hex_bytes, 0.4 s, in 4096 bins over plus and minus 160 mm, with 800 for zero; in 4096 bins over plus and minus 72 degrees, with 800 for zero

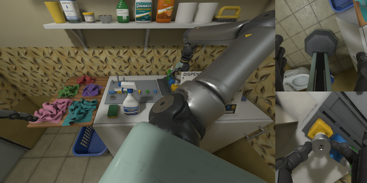R 312 417 592, -2 100 2, -75 -3 67, 28, tips 0 -24 144, 23 83 143, 0 22 146, -23 79 145. L -392 276 102, 0 100 0, 49 0 87, 126, tips 0 76 145, 23 -74 147, 0 -74 147, -23 -74 147. Base. Head -61 42. Camera 1408, 0 68 74, 100 0 0

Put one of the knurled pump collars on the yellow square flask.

7F580585B800800800E50800800800800800800800800800800800800800800800800800800000800800800800800800800800800800800800800800800800800
